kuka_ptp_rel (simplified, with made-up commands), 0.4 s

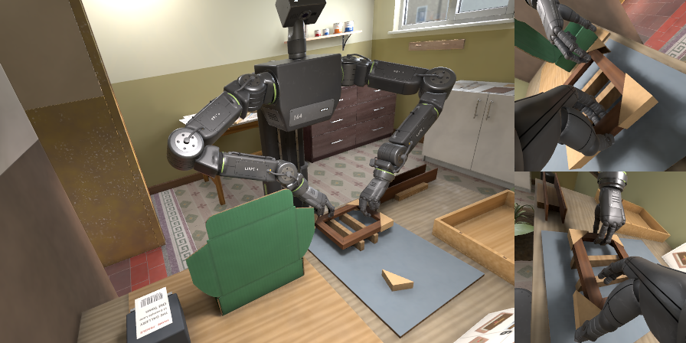R joints 55 67 -103 133 33 -35 46, 298 -131 905, -20 12 -97, 71 70 -6, 75, tips 13 -4 105, 20 83 105, 6 83 106, -8 33 56, -18 32 50. L joints 80 33 -123 110 61 -25 -3, 376 35 878, 9 7 -99, 2 100 7, 19, tips 13 -23 104, 20 -55 105, 5 -55 105, -9 -36 47, -18 -35 43. Torso joints 831. Base. Camera 909 -593 1442, -83 36 -43, 46 88 -13

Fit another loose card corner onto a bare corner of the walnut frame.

R: PTP_REL {A1 -7.96, A2 0.42, A3 5.65, A4 1.86, A5 -12.30, A6 -4.10, A7 15.87}
L: PTP_REL {A1 0.01, A2 -0.02, A3 -0.02, A4 -0.04, A5 0.06, A6 0.03, A7 -0.04}
L: GRIP(3.7)
L: SET_index({index_x 1.0, index_y -0.6, index_z 0.8})
